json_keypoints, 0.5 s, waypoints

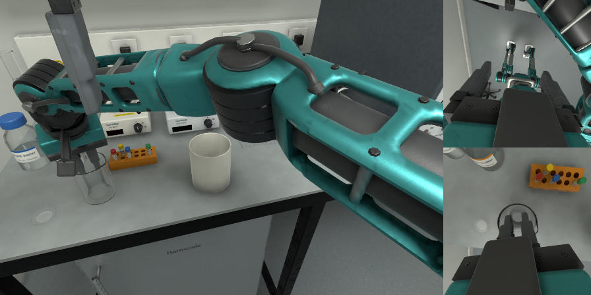R 571 145 92, 34 9 -93, 28 -96 1, 18. L 336 85 339, 0 0 -100, 0 -100 0, 94. Camera 124 -23 428, 77 -21 -60, -26 -97 0
{"right": {"points": [530.0, 133.6, 204.4, 565.9, 163.1, 92.1, 576.5, 126.3, 92.3]}, "left": {"points": [335.8, 85.3, 459.4, 335.9, 28.3, 339.4, 335.9, 142.3, 339.4]}}

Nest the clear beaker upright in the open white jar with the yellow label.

{"right": {"points": [533.1, 134.3, 206.0, 559.5, 176.9, 91.8, 578.2, 111.7, 91.9]}, "left": {"points": [336.1, 85.5, 459.3, 336.1, 28.4, 339.3, 336.1, 142.4, 339.3]}}
